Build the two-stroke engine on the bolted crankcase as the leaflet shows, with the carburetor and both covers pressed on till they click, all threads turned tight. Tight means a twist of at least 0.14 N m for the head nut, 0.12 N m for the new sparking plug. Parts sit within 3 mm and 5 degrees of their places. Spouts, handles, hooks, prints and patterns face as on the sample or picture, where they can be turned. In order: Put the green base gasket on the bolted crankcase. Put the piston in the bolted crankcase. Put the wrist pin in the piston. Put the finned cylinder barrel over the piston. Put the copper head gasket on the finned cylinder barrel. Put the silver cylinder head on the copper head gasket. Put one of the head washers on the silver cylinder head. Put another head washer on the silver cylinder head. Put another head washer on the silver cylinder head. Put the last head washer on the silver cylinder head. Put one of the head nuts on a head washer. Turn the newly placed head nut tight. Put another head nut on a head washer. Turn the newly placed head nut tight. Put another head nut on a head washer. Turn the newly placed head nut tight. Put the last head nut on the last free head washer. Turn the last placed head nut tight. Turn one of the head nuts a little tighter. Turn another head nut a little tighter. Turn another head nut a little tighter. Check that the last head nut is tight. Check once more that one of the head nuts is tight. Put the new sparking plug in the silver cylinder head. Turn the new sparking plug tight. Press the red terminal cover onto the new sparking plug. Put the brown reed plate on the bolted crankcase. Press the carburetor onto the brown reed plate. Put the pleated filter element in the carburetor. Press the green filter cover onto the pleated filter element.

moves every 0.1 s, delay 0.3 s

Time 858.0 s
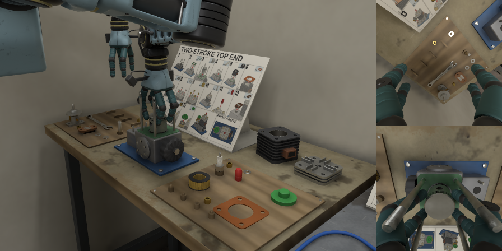C520 R479573471500600501433499574038t519474631i519527631m481528631r481472631e505505399 L443554540500600500493500400103t519560631i519440631m481440631r481560631e371487516

R500493498 L500504493500489502500t500489500i500511500m500511500r500489500
R500487498 L500509487500480503500t500490500i500511500m500511500r500489500
R500482498 L500514481500471504500t500490500i500511500m500511500r500490500
R500477498i500501499 L500517478499463505500t500489500i500511500m500511500r500489500
R500475498t500499500 L501519477498458506500t500490500i500511500m500511500r500489500
R500474499i500501500 L501519477497455506500t500490500i500511500m500511500r500490500
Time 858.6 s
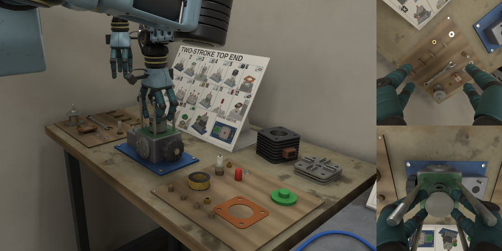C520 R479571471500600501433499574038t519474631i519527631m481528631r481472631e506504399 L443555538499600500504500400083t519549632i519450631m481450631r481550631e372487516

R500473499i500500501 L500518478496453506500t500489500i500511500m500511500r500489500
R499473499t500499500m500501500 L500518478496453506500t500488500i500512500m500512500r500489500
R499473498t500499500r500499500 L500517479495453505500t500488499i500512499m500512499r500488499e507505500
R500473498500499500500t500499500i500501500 L499518478494453504500t500494499i500507499m500507499r500489499
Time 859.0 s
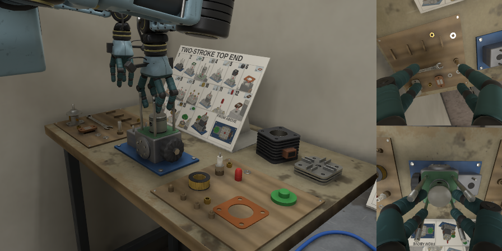C520 R479563471500600501433499574039t519473631i519528630m481528631r481472631e507501399 L443562531493600495549500413058t519537632i519462631m481462632r481539632e374490516

R503473495500498500500i500501500 L499517479494453503500t500495500i500506500m500506500r500494500
R509477488500495500500 L499519478493453502500t500499500i500502500m500502500r500498500
R518483478500491500500t500499500 L499519477493454501500t500496499i500505499m500505499r500496499
R529491466500484500500 L499520476493457500500t500499500i500501500m500501500r500499500
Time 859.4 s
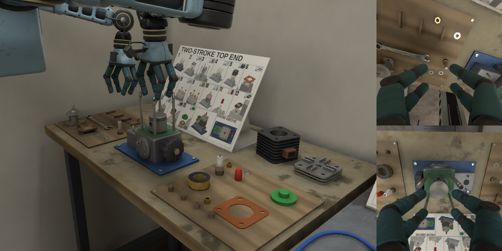C520 R479554471500600501433499574040t519472631i519528631m481528631r481472631e508497399 L444568524492599485588500452032t519523631i519475631m481475631r481526631e376492516

R538499456500478500500 L500519476494461500500t500496499i500505499m500505499r500494499
R543504450499473500500 L500516479495470500500t500494498i500509497m500509497r500490497
R545508449499470500500 L500512483497479499500t500501500i500500501m500500501r500500501
R545510449499468500500 L499507490498488499500r500503501
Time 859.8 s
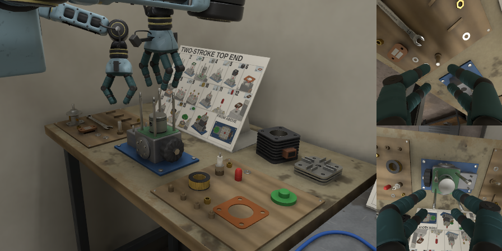C520 R484548465500600502426499567041t519471631i519529631m481528631r481471631e513494393 L444575516502597475600500505026t519520631i519478631m481478631r481522631e372495515

R544511449499467500500 Li500496502m500496502
R544510448499468499500 Lt500502501
R545508448499470499500 Li500499500m500499500
R543506450499474499500e500495450
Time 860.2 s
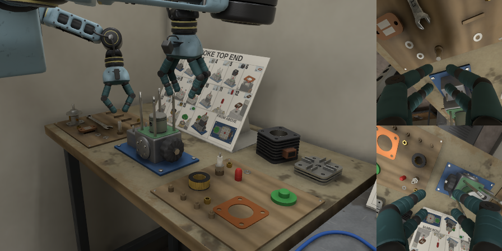C520 R499550449499600502408499539042t519471631i519529631m481528631r481471631e520495374 L444580510510596472594500534022t519519630i519481631m481481631r481519631e369497515

R540505454499478500500e498493457
R532503463499485500500
R523501474500490500500
R512500485
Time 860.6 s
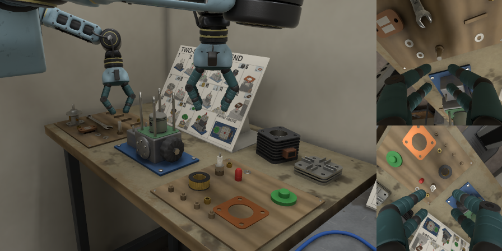C520 R515553432499600501400499504042t519471631i519529631m481528631r481471631e522494355 L444580510510595472594500535026t519521631i519479631m481479631r481521631e368497515

hold
hold
R499499499
hold
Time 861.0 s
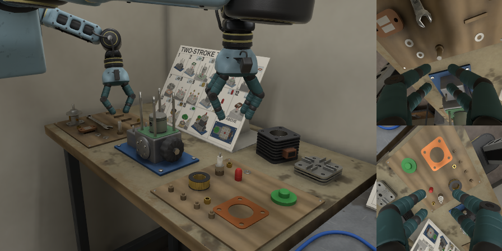C520 R524554422499600501401499489042t519471631i519529631m481528631r481471631e521493345 L444580510510595472594500535026t519521631i519479631m481479631r481521631e368497515

hold
hold
hold
R499500500
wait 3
L499499500497500499500
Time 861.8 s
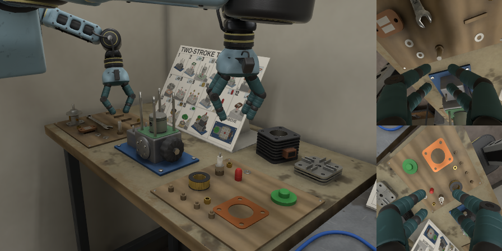C520 R525554421499600501401499489042t519471631i519529631m481528631r481471631e521493344 L444580510510595472594500535026t519521631i519479631m481479631r481521631e368497515

L499500501492500497500
L498501502483500494500
L497503503475500491500
L497504505469500489500
L497505505465500487500
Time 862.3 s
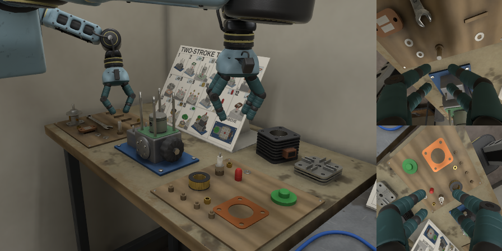C520 R525554421499600501401499489042t519471631i519529631m481528631r481471631e521493345 L444580510511594469594500535026t519521631i519479631m481479631r481521631e368498515

L498509504465499487500
L499513503469499487500
L499516501479499491500
L499517500
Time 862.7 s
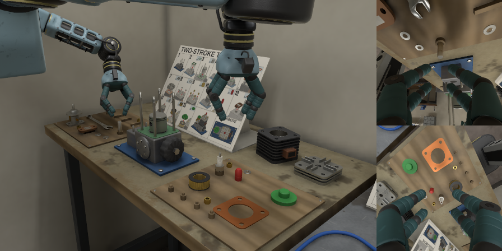C520 R525554421499600501401499489042t519471631i519529631m481528631r481471631e521493345 L443581511521577440594502534026t519521631i519479631m481479631r481521631e370504514

L499513499
L499509499
hold
L499502499
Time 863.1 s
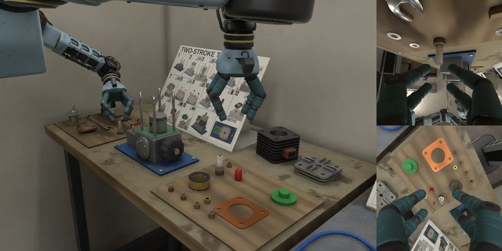C520 R525554422499600501401499489042t519471631i519529631m481528631r481471631e521493345 L443586512529554421594500535026t519521631i519479631m481479631r481521631e380515510

hold
hold
hold
Lt500495500i500505500m500505500r500495500
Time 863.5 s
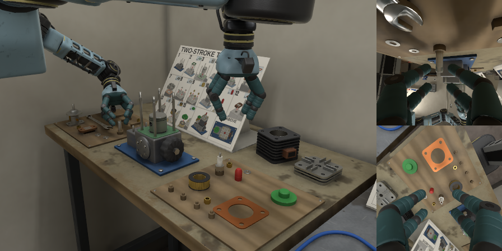C520 R525554421499600501401499489042t519471631i519529631m481528631r481471631e521493345 L443588512529553421594500535026t519521631i519479631m481479631r481521631e382516509

hold
Lt500494500i500505500m500505500r500495500
Lt500494500i500506500m500506500r500495500
Lt500495500i500505500m500505500r500495500
Lt500494500i500505500m500505500r500495500
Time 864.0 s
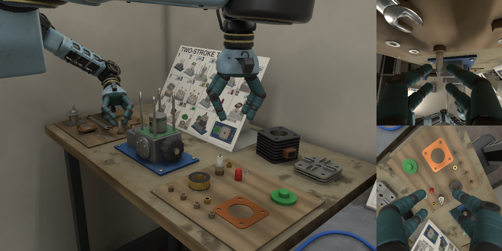C520 R525554421499600501401499489042t519471631i519529631m481528631r481471631e521493345 L443588512529554421594500535019t519518631i519482631m481482631r481518631e382516509

Lt500499500i500501500m500506500r500495500
Lm500506500r500495500
Lm500506500r500495500
Lm500505500r500495500
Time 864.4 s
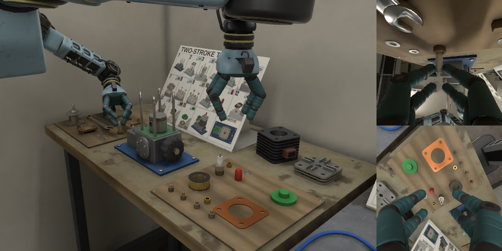C520 R525554421499600501401499489042t519471631i519529631m481528631r481471631e521493345 L443588512529554421594500535009t519512632i519486632m481488631r481512631e382516509

Lt500496498i500506498m500504498r500497498
Lt500491496i500513495m500510494r500490495
Lt500487494i500520491m500517490r500484491
Lt500487494i500521490m500518490r500483490
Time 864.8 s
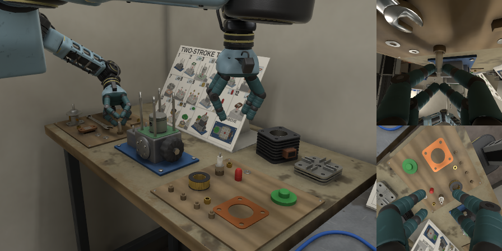C520 R525554421499600501401499489042t519471631i519529631m481528631r481471631e521493345 L443588512529554421594500535010t519513632i519486632m481493632r481508631e382516509

Lr500483491
Lm500517491
hold
hold
L499496499
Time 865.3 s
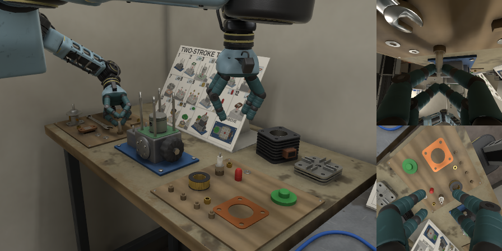C520 R525554421499600501401499489042t519471631i519529631m481528631r481471631e521493345 L443588512529554421594500535006t519511630i519488631m481495630r481506630e382516509

L499493499
L499487498
L499483496502502500500
L497480488506505502500
L493481478511509503500e478474509
L490484466518514504500
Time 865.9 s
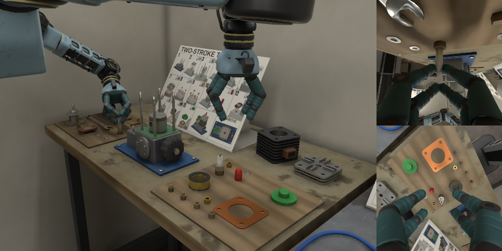C520 R525554422499600501401499489042t519471631i519529631m481528631r481471631e521493345 L443586512529554421594500535006t519511630i519488631m481495630r481506630e381515510

L490488457523519505500
L491492453527522504500
L493494453530523503500
L495496455531524500500
